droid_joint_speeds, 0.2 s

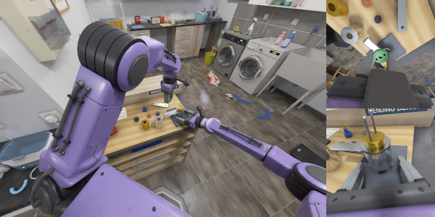R joints 77 21 76 80 -30 -9 112, 581 117 41, 33 86 -39, 93 -35 0, 78. L joints 144 -12 -6 86 34 -71 100, 556 211 173, -1 1 -100, 100 -7 -1, 34. Torso joints 755. Base. Head 26 48. Camera 116 33 610, 60 29 -74, 44 -90 0

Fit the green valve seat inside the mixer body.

[0.00, 0.01, 0.00, 0.01, 0.00, 0.00, 0.00, 0.17, -0.33, 0.02, 0.41, -0.54, -0.34, -0.12, 0.89, 0.70, 0.000, 0.000, 0.000, 0.00, 0.00, 0.00]
